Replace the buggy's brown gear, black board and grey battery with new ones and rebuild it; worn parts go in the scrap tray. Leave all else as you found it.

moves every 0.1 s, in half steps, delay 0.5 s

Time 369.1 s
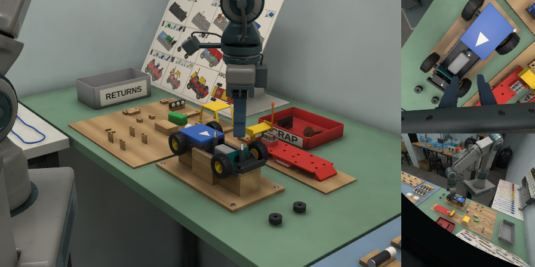C523 R515595483500600500508500600029e442487486

R497508495500514500500
R498502498
hold
hold
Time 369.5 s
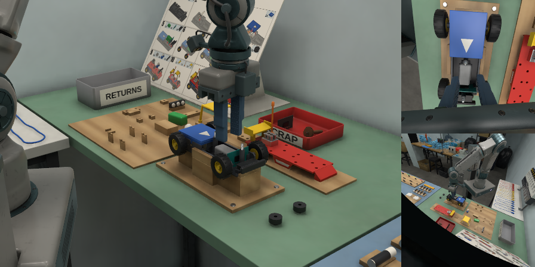C523 R511596480500600500567500574029e439488490

R500510502
R500518502
R500522502
R500520500
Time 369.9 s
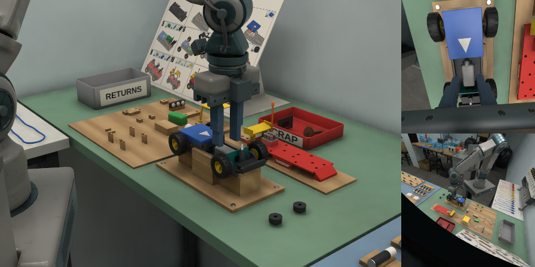C523 R509598479500600500578500562029e439489492

R500514500
R500506500500500500471
hold
R500500500
